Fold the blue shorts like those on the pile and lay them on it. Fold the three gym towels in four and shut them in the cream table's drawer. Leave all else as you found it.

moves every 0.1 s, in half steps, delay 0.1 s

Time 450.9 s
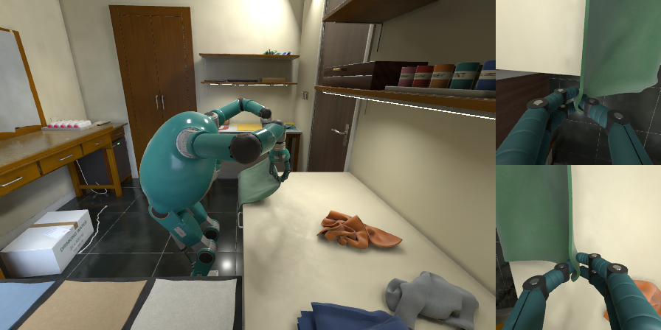C521 R541603484516598509599484502000t500489647i512505647m488505647e500548411 L539603582517598492401517498000t500506647i512493648m488496647e494541652

R538518501500500502500 L538520503
R538518501 L538520501500500502500
R538518501 L538518501
R538518501500500500500 L538518501
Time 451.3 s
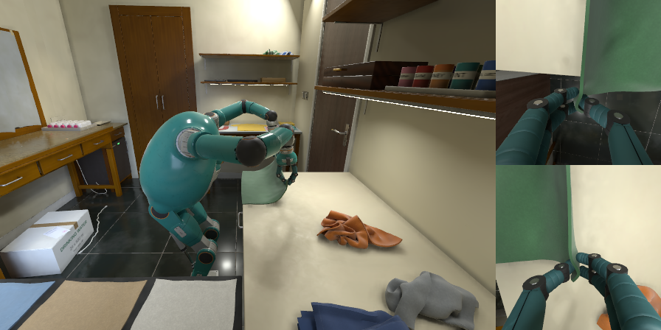C521 R550607484514599509599485502000t500489647i512505647m488505647e504551414 L549607582515599492401515498000t500506647i512493648m488496647e499543649

R538516501 L538516503500502500500
R540512503500500498500 L542512503500502498500e514504488
R544506501500502494500 L546508501500500494500e514502486
R546504501500500492500 L546504501500500492500e514504486
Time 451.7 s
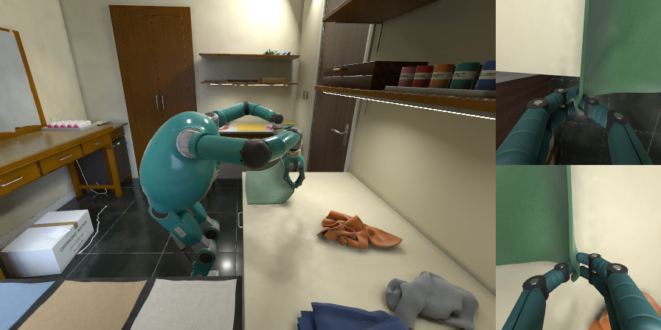C521 R559611485514599509599485502000t500489647i512504647m488505647e508554417 L557611583515599492401515499000t500506647i512493648m488496647e503546646

R546504501500500492500 L546504501500500492500
R546504501500500494500e514500516 L546504501500500492500
R546504499500500492500 L546504501500500492500
R546504501500500492500 L546504503500500492500
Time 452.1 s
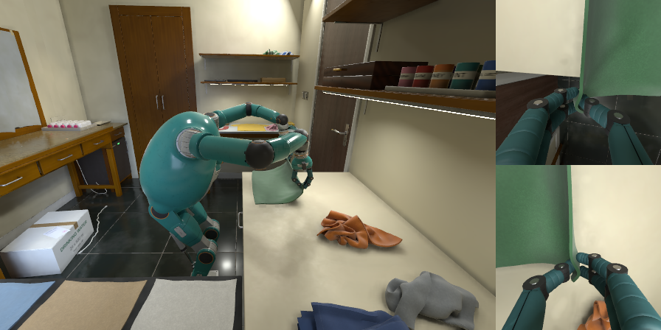C521 R569612485519598509598481501000t500489647i512505647m488505647e511555421 L568612583520598492402520499000t500506647i512493648m488496647e506547643

R546506499500500492500 L546506501500500494500
R548504501500500492500 L546504501500500492500
R546506501498500492500 L546504501500500492500
R546504501498500492500 L546504503500500492500
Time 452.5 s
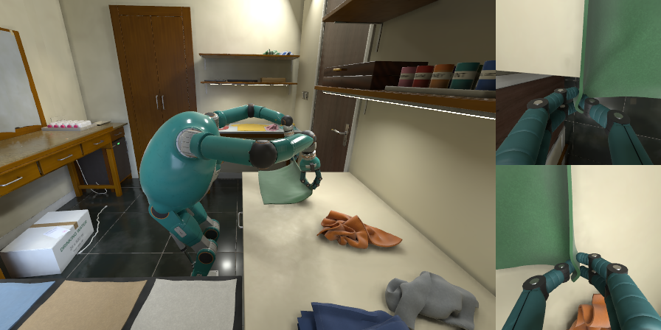C521 R580613485525596510597475502000t500489647i512505647m488505647e514557424 L578613583525597492403525499000t500506647i512493648m488495647e510549640

R546504499500500492500 L546504501500500492500
R546504501500500492500 L548504501500500492500
R546506501500500492500 L546506501500500492500
R546504501500500492500 L546506503500500492500
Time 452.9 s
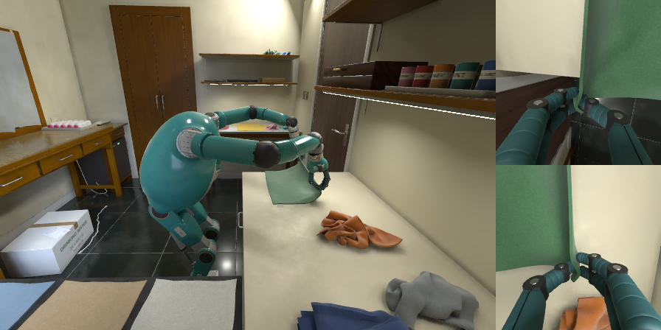C521 R589613485529595509596471502000t500489647i512505647m488505647e517559429 L587613583529595492404529499000t500506647i512493648m488496647e513551635

R542504499500500494500 L542504501500500494500
R528502499500500496500 L526502501500500496500
hold
hold
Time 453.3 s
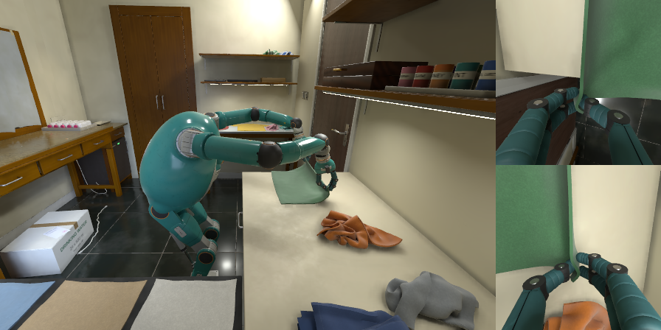C521 R598615485533594509594466502000t500489647i512505647m488505647e520560433 L597614583534594492406534499000t500506647i512493648m488496647e516553631

hold
hold
hold
hold
R488494498 L490494500
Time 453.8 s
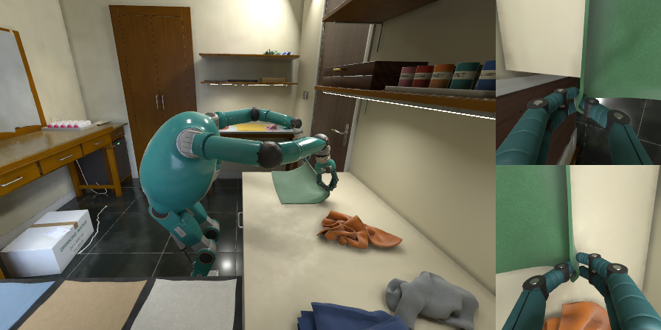C521 R598614485534594509594466502000t500489647i512505647m488505647e520560433 L597614583534594492406534499000t500506647i512493648m488496647e516553631

R478488497 L480488497
R474484495 L474484495
R474484497 L474484497
R474486497 L474486497
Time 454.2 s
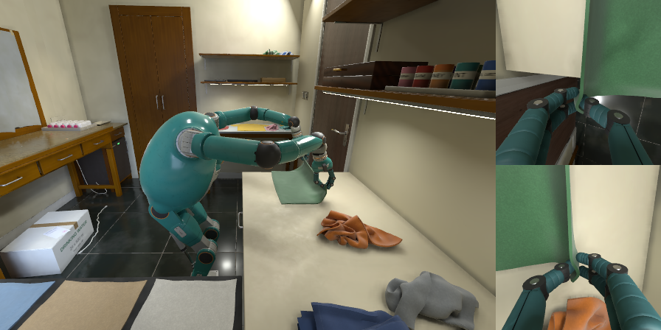C521 R594612484534594509594466502000t500489647i512505647m488505647e518559430 L592612582534594492406534499000t500506647i512493648m488496647e514552634

R474486497 L474486497e490484512
R474486495 L474486495e490480510
R474486495 L474486495e488488514
R472494497500500498500 L472494497500500498500e486494518
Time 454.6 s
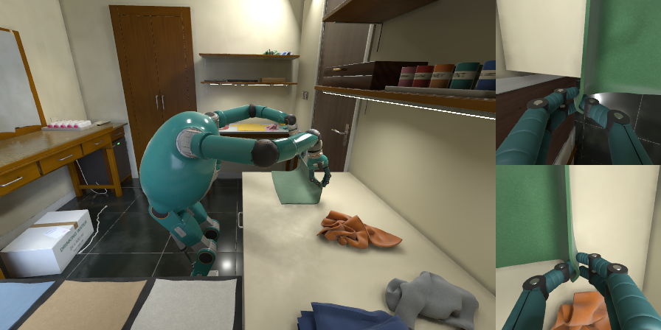C521 R588609484534594509594466502000t500489647i512505647m488505647e515557426 L587609582534594492406534499000t500506647i512493648m488496647e512548637

R470502499500500494500 L470502499500500494500
R468504499500500494500 L468504499500500494500
R466508499500500494500 L466506499500500494500
R468506499500500494500 L466506499500500494500
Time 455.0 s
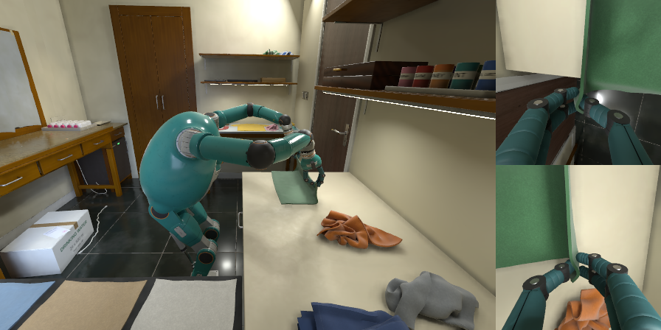C521 R582609484538592509592462502000t500489647i512505647m488505647e511556421 L580609582538592492408538499000t500506647i512493648m488496647e508547641

R468506499500500494500 L466506499500500494500
R468506499500500494500e482492482 L468506499500500494500
R466506499500500494500 L468506499500500496500
R468504499500500494500 L466506499500500496500
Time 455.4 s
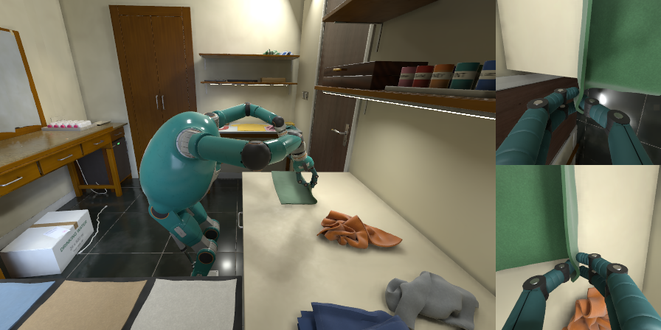C521 R575610483542590509590457502000t500489647i512505647m488505647e507556417 L573610581543590492410543498000t500506647i512493648m488496647e504547645

R468508499500500496500 L468506499500500494500
R470512499500500494500 L470510499500500494500
R470516499500500494500 L470516499500500494500
R472518497500500494500 L472518499500500494500
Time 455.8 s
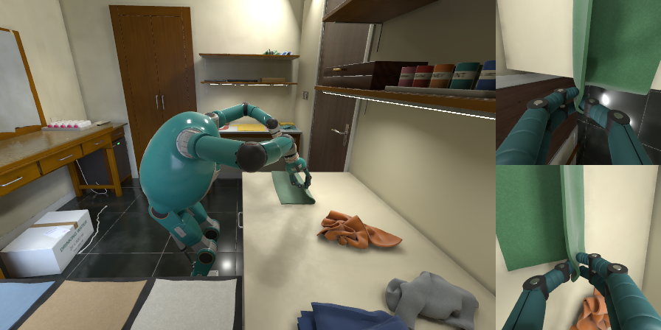C521 R568612484547588509588453501000t500489647i512505647m488505648e504555413 L566612581547588492412547498000t500506647i512493648m488496647e501547649

R472516499500500494500 L472518499500502494500
R472518499500500494500 L472518499500502494500
R472518499500500494500 L472518499500500494500
R472518499500500494500 L472516499500500494500
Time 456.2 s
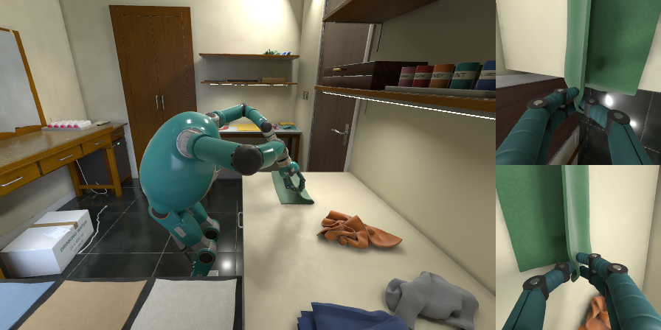C521 R562616483551586510586449501000t500490647i512505647m488505648e501557411 L560616581551586492414551499000t500506647i512493648m488496647e498549651

R472518499500500494500 L472516499500500494500e490502510
R472516499500500494500 L472518499500500494500e492504508
R472516499500500494500 L472518497500500494500e494508508
R474522499500500496500 L474522499500500494500e496512506
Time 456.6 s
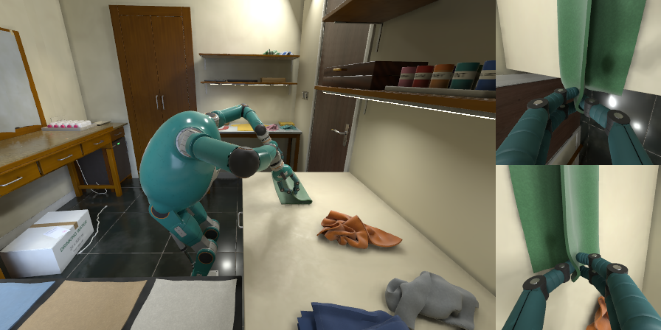C521 R556620483555583510583445501000t500490647i512505647m488505648e498558409 L554620581555583492416555499000t500506647i512493648m488496647e496550653

R478520499500500494500 L478518499500500494500
R480520499500500494500 L480520499500500494500
R480522499500500494500 L480522499500500494500
R480522499500500494500 L480522499500500494500
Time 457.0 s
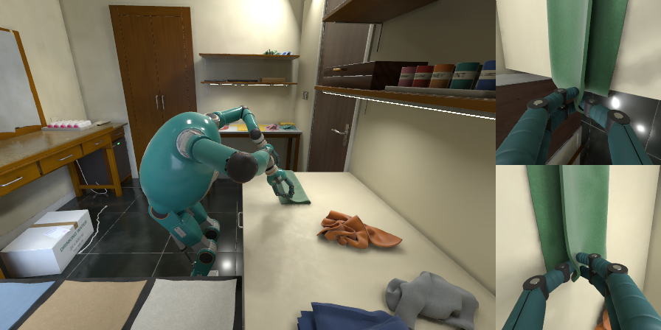C521 R551624483559580510581441501000t500490647i512505647m488505648e497561407 L550624581559580492419559499000t500506647i512493648m488496647e496553654

R480520499500500494500 L480520499500500494500
R488512500 L486512500
R496504500
hold
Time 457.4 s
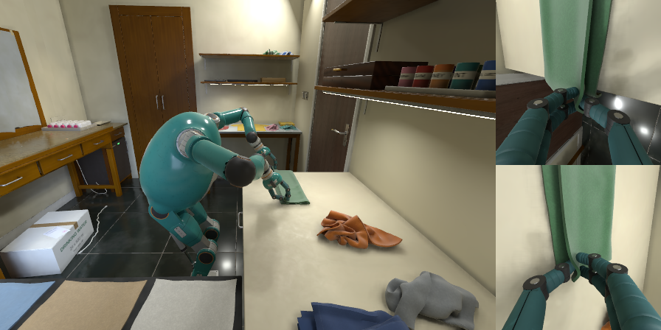C521 R548628483561578510579438501000t500490647i512505647m488505648e496564406 L546627581561579492421562499000t500506647i512493648m488496647e495557655

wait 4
Le496510504
Le492528506
L500502500e490536510
Le488542510
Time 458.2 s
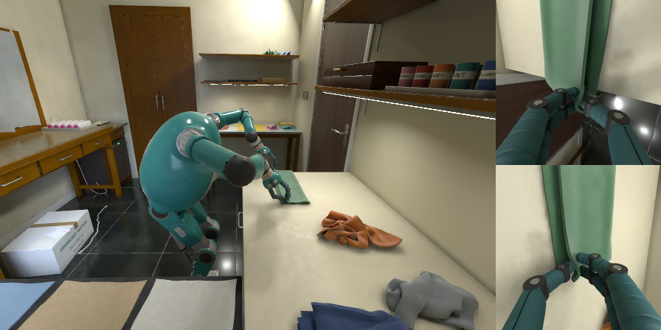C521 R548627483561579510579438501000t500490647i512505647m488505648e496564406 L546627581561579492421561499000t500506647i512493648m488496647e495559655

Le488542508
Le488542506
Le486546506
Le486546504
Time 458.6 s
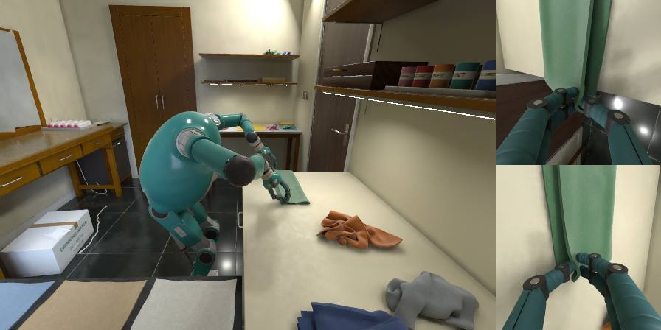C521 R548628483561579510579439501000t500490647i512505647m488505648e496564406 L546628581561579492421561499000t500506647i512493648m488496647e492568657

Le486550502
Le486552500
L502500498e486554498
R500500500 Le488548496
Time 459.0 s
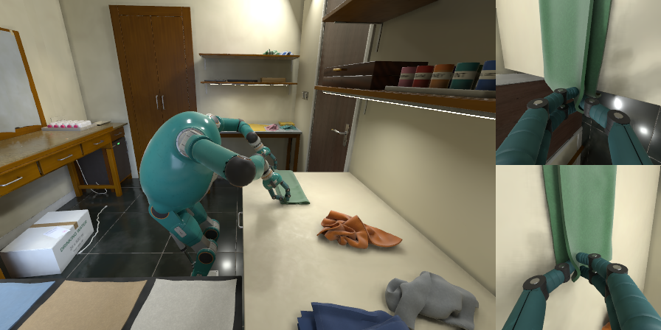C521 R548628483561579510579439501000t500490647i512505647m488505648e496564406 L546628581561579492421561498000t500506647i512493648m488496647e489579658

Re496520500 L500500500500500498500
Re490538496
Re488544496
Re488546498
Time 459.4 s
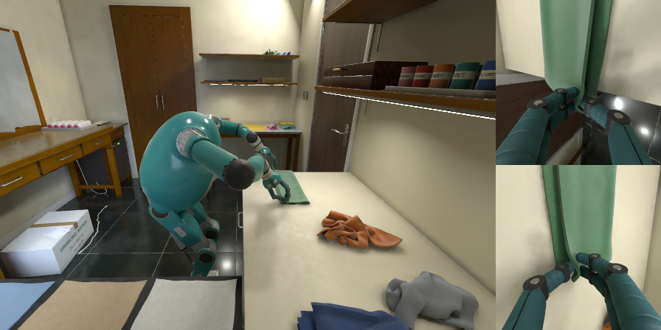C521 R548628483561579510579439501000t500490647i512505647m488505648e495568406 L547628581562578492421562498000t500506647i512493648m488496647e487585657

Re486552500
Re486552502
Re486554504
R500500502498500498500e486556506
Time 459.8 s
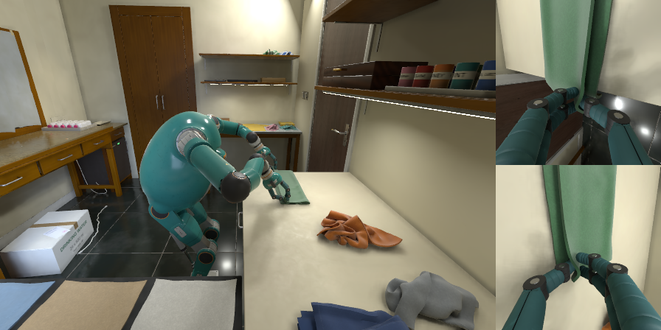C521 R548628483561579510579439501000t500490647i512505647m488505648e492579405 L547628581562578492421562498000t500506647i512493648m488496647e487585657

Re486560510
Re484562512 L500500500
R502502500500500500500t500531481i500478488m500476486e482558512 Lt500484492m500511495
R502496500t500520488i500488493m500487492e490534508 L502496500t500493495i500506496m500503497
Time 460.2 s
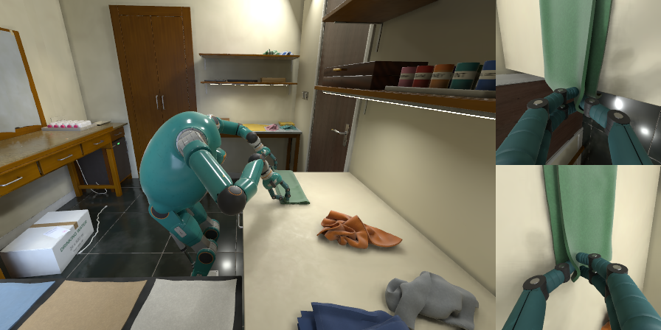C521 R548628483561579509579439501000t500490647i512505647m488505648e488591407 L546628581561578492421562498000t500506647i512493648m488496647e487585657

R502496500t500500496i500506498m500505497 L502496500t500508498i500493498m500490499
R502496500t500487499i500517500m500516499 L502494500t500517499i500485499m500482500
R504494500t500485500i500519501m500518500 L502494500t500518500i500484500m500482500
R502496500t500486501m500515501 Lt500512500
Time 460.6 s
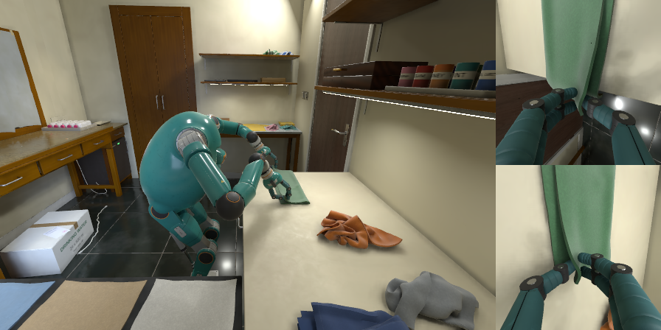C521 R548627483561579509579438501005t500488644i512510645m488510645e487596408 L547627581562578492421562498008t500513645i512488646m488488646e488584657

R500498500t500494500i500506500m500507500 Li500495500m500495500
Rt500499500m500501500 L500500500t500501500i500499500m500499500
R498498500 L498498500
R488498498500500502500 L490496502500500502500
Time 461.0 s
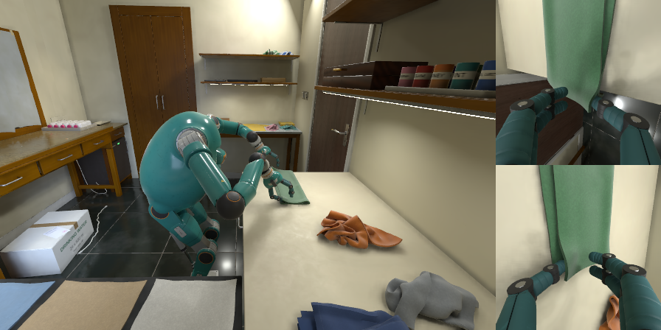C521 R549626483561578509579438501031t500475645i512523647m488524646e488595408 L547626581562578492421562498031t500525645i512477646m488477646e488584657

R480496495 L480496503
R476496495500500502500 L476496503500500504500
R476494499500498504500e490510500 L476494499500502504500e492512502
R480494503e479566523 L478492493e480570487
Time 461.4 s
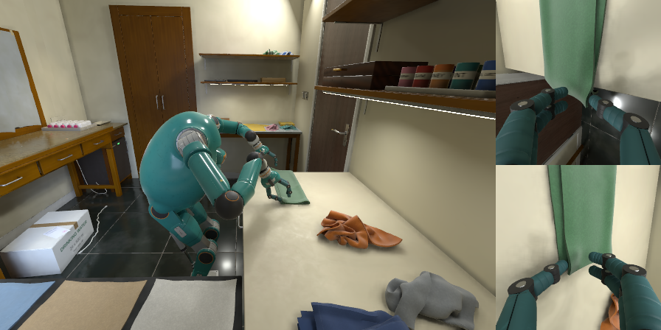C521 R545626482560579509579439501030t500476645i512523646m488523646e486594407 L543626582560579492420560498031t500525645i512477646m488477646e486583658

R478490497500500504500e471604545 L478492501500500504500e471608473
R478474491500502514500e499554534 L480474509500498514500e493558480
R480454493499502522500e540472507 L482454508501498520500e524488491
R486442496497500524500e556422490 L486442504501500522500e540458493
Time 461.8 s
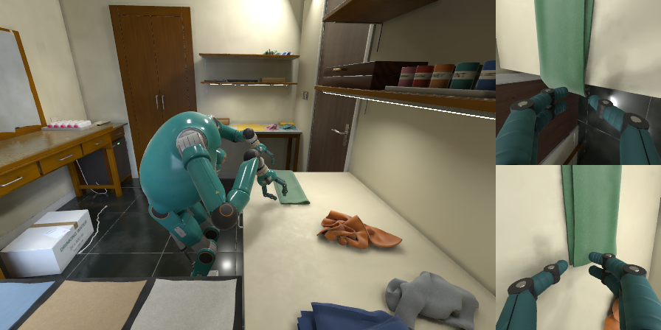C521 R540623482555583510583444501030t500476645i512523646m488523646e483608413 L538623582555583491417556498031t500525645i512477646m488477646e483597655

R486444496497500524500e552410485 L484444504499500526500e540444499
R482442496499500524500e542408485 L482444504499500526500e536424505
R482442496499500526500e532408489 L484442504499498524500e528412507
R484442496499500526500e524410491 L484442504499498524500e520412507
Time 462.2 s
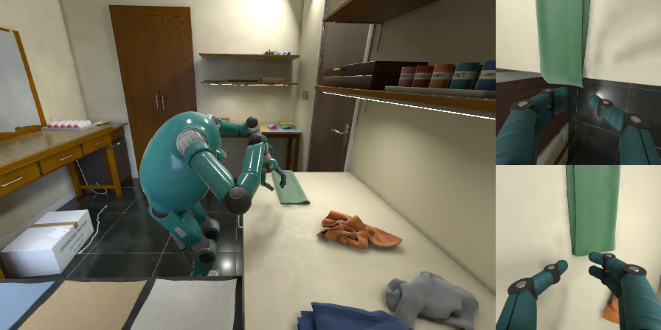C521 R536611481540591509591459502030t500476645i512523646m488523646e494590410 L534611583540591492408540499031t500525645i512477646m488477646e491585655

R486450498499502522500e516422494 L486450502499500522500e516424504
R490470498500500514500e508456496 L490472502500500514500e508456502
Re502486498 L496490500
hold
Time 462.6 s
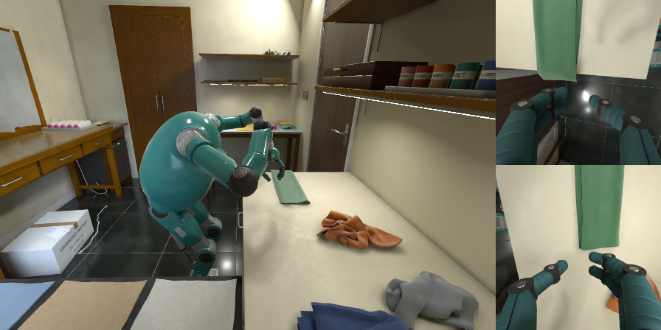C521 R532601480527596509596473501030t500476645i512523646m488523646e498574409 L531601583527596492404527498031t500525645i512477646m488477646e494569656

hold
hold
B500498500
B500494501
B501489501
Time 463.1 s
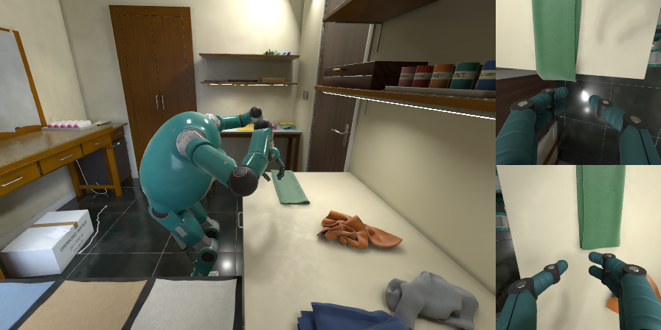C521 R532600480526596509597474502030t500476645i512523646m488523646e498574409 L531601583526596492404526498031t500525645i512477646m488477646e494569655

B502485501
B503481502
B503478502
B503475502
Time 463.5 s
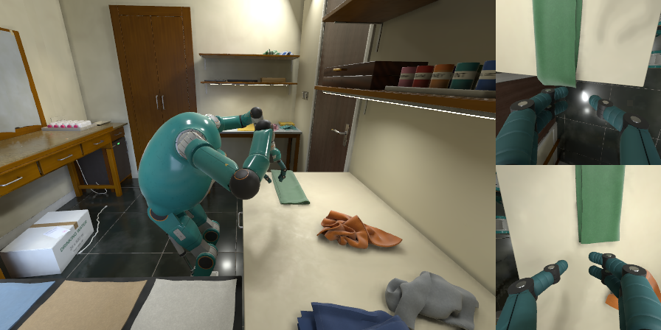C521 R533600475526596509597474502030t500476645i512523646m488523646e499574403 L531600578526596492404526498031t500525645i512477646m488477646e494569650

B504472502
B504469503
L502500500 B504467503
B505465504
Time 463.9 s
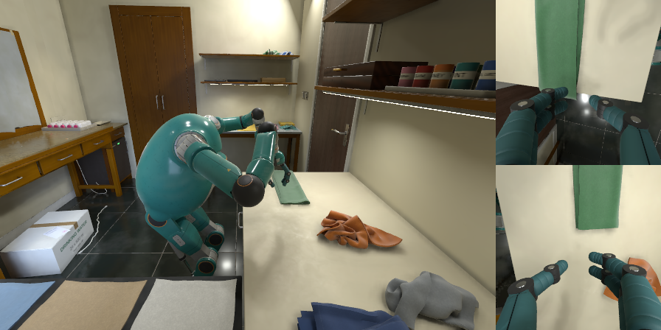C521 R535600465526596509597474503030t500476645i512523646m488523646e502574391 L532600568526596492404526497031t500525645i512477646m488477646e495569638

B505464504
B505463503
B505462503
B505462504
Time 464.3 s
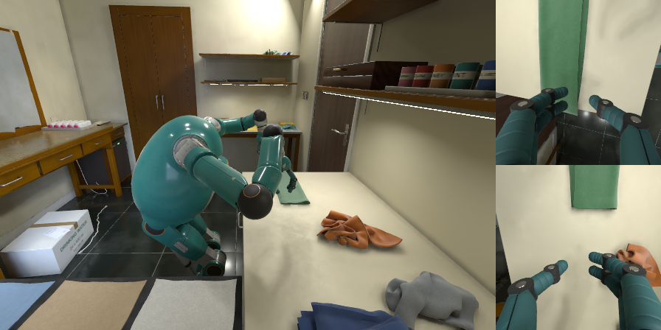C521 R539601448525596510597474504030t500476645i512523646m488523646e506574376 L535600552526596492404526496031t500525645i512477646m488477646e496569623

B505463504
B505464503
B504465503
B504466503
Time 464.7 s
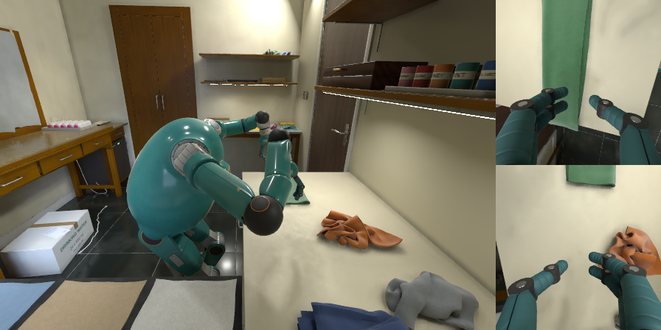C521 R542601435525596510596474505030t500476645i512523646m488523646e510574361 L537600538527596493404526495031t500525645i512477646m488477646e498569607

B504468503
B504471503
B504475503
B503478502
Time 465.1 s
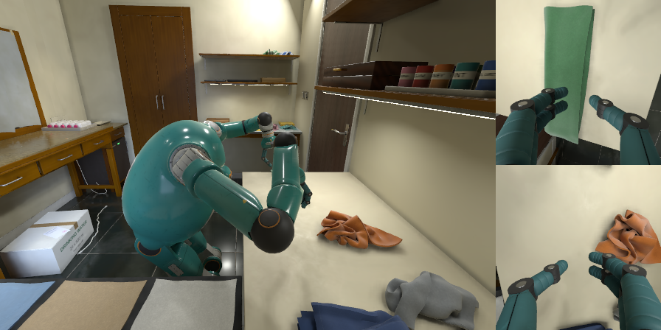C521 R545601420525596510596474506030t500476645i512523646m488523646e514574348 L539600523527596493404526494031t500525645i512477646m488477646e499569594

B502481501
B502484501
B502488501
B501492501
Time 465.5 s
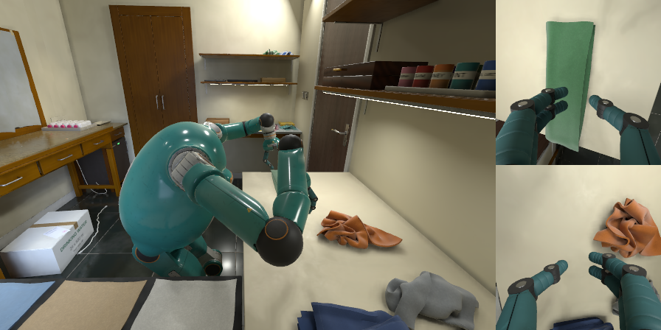C521 R547601412525596510596474507030t500476645i512523646m488523646e516574339 L540600515527596493404526494031t500525645i512477646m488477646e500569586

hold
hold
hold
hold
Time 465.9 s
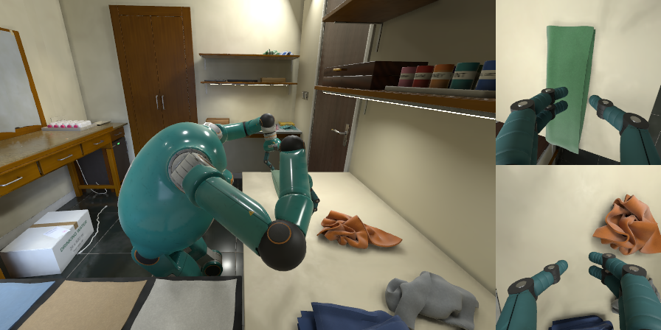C521 R547601410525596510596474507030t500476645i512523646m488523646e517574338 L541600513527596493404526494031t500525645i512477646m488477646e501569584

hold
hold
hold
R535490489498504496500t500497500i500503500m500503500e496468494
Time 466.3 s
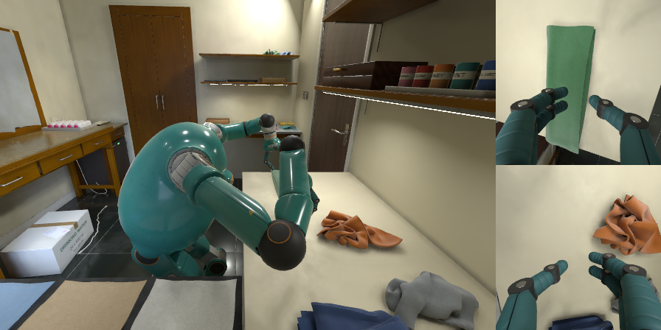C521 R547601411525596510596474507030t500476645i512523646m488523646e517574338 L541600514527596493404526494031t500525645i512477646m488477646e500569584

R570482475496510494500t500489500i500511500m500512500e495442490
R582478470495512492500t500481500i500519500m500520500e502454498
R582478470495510492500
R582478472495510492500i500511500
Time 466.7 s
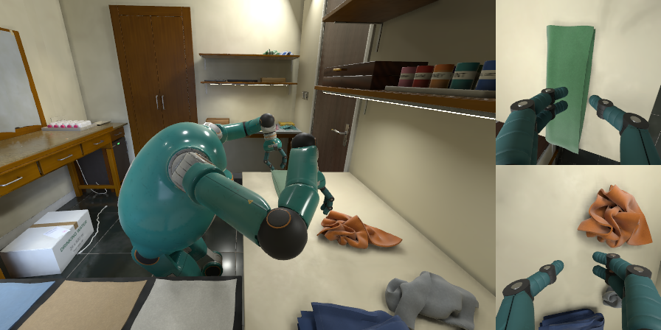C521 R557598407528596507596472503042t500469645i512529647m488529647e517566337 L541600514527596493404526494031t500525645i512477646m488477646e501570584

R582476472495512490500
R582478472495512490500
R580480470495512492500
R577496470496512494500
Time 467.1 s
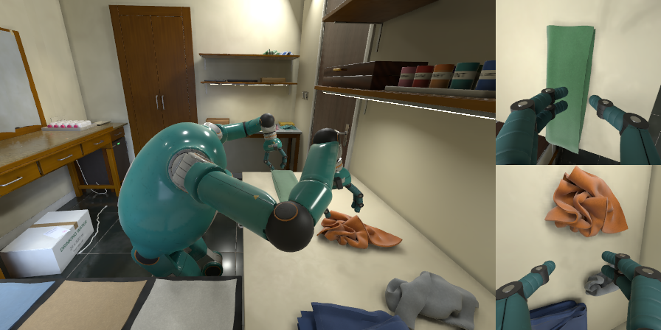C521 R577592400535594500594465495069t500457645i512543647m488543647e520565340 L541600514527596493404526494031t500525645i512477646m488477646e501570584

R573514469500510494500
R569524467500510494500
R567524467500512496500
R569522467502512496500
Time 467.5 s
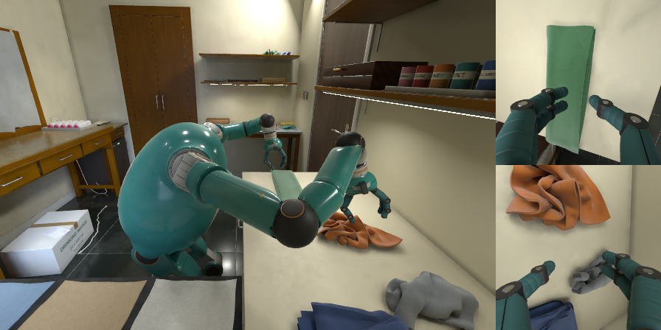C521 R593594393538592496592462488069t500456645i512543647m488543646e523566343 L541600514527596493404526494031t500525645i512477646m488477646e501570584

R569524469502510496500
R569524469502510496500
R564520471500510496500
R540512481500506496500
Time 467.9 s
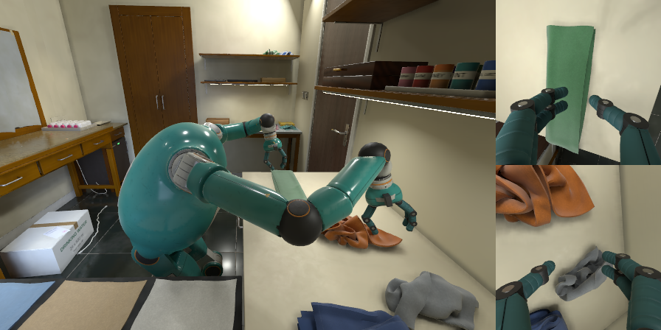C521 R609599385539592495590461480069t500456645i512543647m488543646e527568348 L541600514527596493404526494031t500525645i512477646m488477646e501570584

hold
hold
hold
R500500500
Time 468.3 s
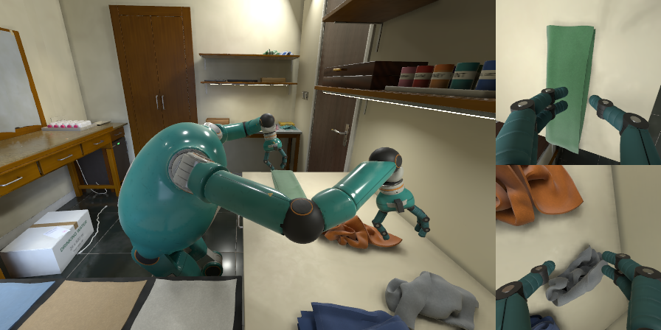C521 R614600383540591494589459477069t500456645i512543647m488543646e528568349 L541600514527596493404526494031t500525645i512477646m488477646e501570584

hold
R500500500502508498500t500509500i500492500m500492500
R502500498508522497500t500512500i500488500m500488500
R504502498512530497500t500512500i500488500m500488500
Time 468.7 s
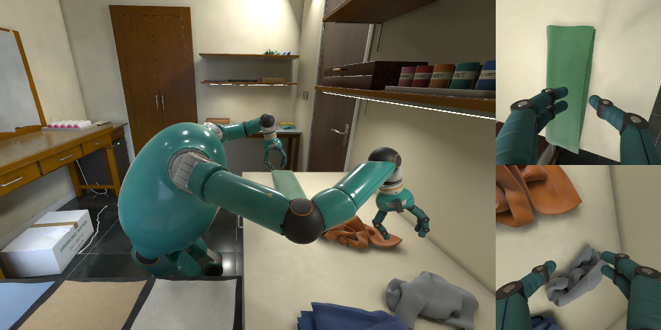C521 R614600383541591493587459473062t500460645i512540647m488540647e528569349 L541600514527596493404526494031t500525645i512477646m488477646e501570584

R504504498514532497500t500512500i500488500m500488500
R504502498514532497500t500503500i500498500m500498500
R504502498512532497500t500512497i500490498m500491498
R504502500512532495500t500504500i500495500m500495500
